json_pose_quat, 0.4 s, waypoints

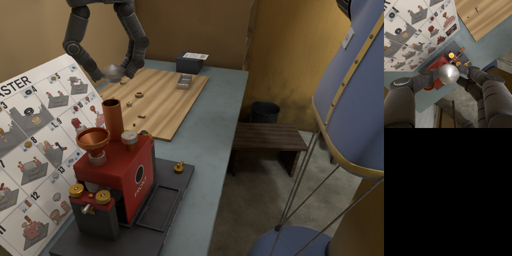R 658 208 1104, 0 -1 -100, -75 -66 1, 39, tips 0 -31 176, 15 31 178, -15 30 178. Camera 420 673 1293, 13 -83 -55, -98 -18 3
{"arm": {"position": [0.658, 0.208, 1.104], "rotation": [0.007, 0.911, -0.412, 0.002], "gripper": 0.039, "thumb": [0.000, -0.031, 0.176], "index": [0.015, 0.031, 0.178], "middle": [-0.015, 0.030, 0.178]}}

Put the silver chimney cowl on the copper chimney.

{"arm": {"position": [0.656, 0.239, 1.088], "rotation": [0.002, 0.917, -0.400, 0.003], "gripper": 0.024, "thumb": [0.000, -0.020, 0.174], "index": [0.015, 0.023, 0.176], "middle": [-0.015, 0.021, 0.176]}}
